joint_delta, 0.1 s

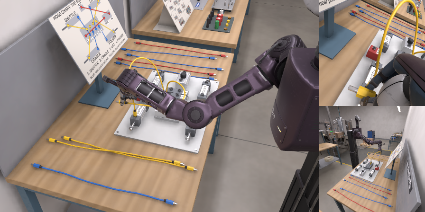R joints 48 -11 37 68 -62 -81 84, 591 -334 1062, 34 0 -94, -30 -95 -10, 2, tips 12 30 105, 14 51 106, 5 38 53, -9 36 47, -18 35 43. Torso joints 871. Base. Camera 400 625 1839, 4 -77 -64, -100 -5 -1

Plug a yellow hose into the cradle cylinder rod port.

R500500500505501498495498t503516495i502485495m500500500r500500500l501499500 B500500500
